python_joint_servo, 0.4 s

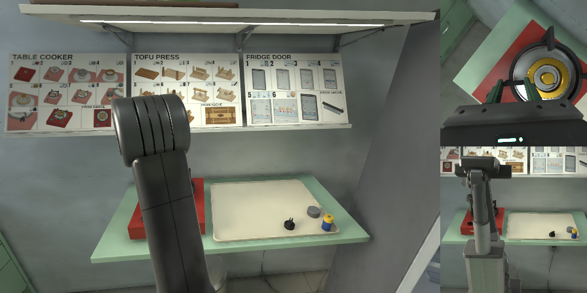R joints -23 31 75 8 56 -25, 609 193 146, 23 23 -95, 70 -71 0, 45. Torso joints 402. Base. Head -5 24. Camera -76 -7 619, 91 -8 -41, -9 -100 0
arm.servo_j([-0.404, 0.549, 1.305, 0.144, 0.981, -0.436])
arm.gripper.move(0.045)
torso.move(0.402)
base.move(0.000, 0.000, 0.000)
head.move(-0.086, 0.418)

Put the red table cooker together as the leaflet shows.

arm.servo_j([-0.408, 0.554, 1.326, 0.134, 0.948, -0.434])
arm.gripper.move(0.035)
